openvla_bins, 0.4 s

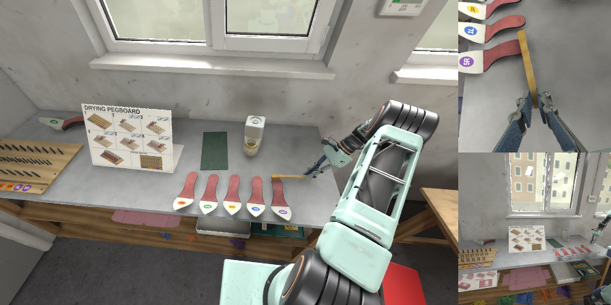R 369 103 862, -52 64 57, 0 -66 75, 13. Base. Head 6 49. Camera 759, 0 -66 -75

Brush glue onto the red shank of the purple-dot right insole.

126 166 90 173 129 127 16 128 128 128 128 128
